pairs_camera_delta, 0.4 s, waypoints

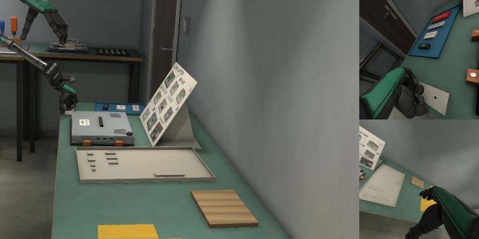R -389 -234 1488, -8 96 27, 99 10 -4, 96, tips 15 -12 123, 21 106 124, 4 106 125, -13 107 122, -28 104 102. L -506 -41 2364, -9 96 28, -47 21 -86, 18, tips 17 -24 106, 17 -70 107, 6 -44 74, -10 -40 66, -21 -39 59. Base. Camera 658, 8 -96 -27

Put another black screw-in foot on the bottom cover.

R: position x=+0 y=+0 z=+0 | L: position x=+0 y=+0 z=+0 grip=-8 thumb thumb_x=+1 thumb_y=-5 thumb_z=+0 index index_x=+0 index_y=+8 index_z=+0 middle middle_x=+0 middle_y=+0 middle_z=+0 ring ring_x=+0 ring_y=+0 ring_z=+0 little little_x=+0 little_y=-1 little_z=-1 | base forward=+0 left=+0 turn_left=+0.0
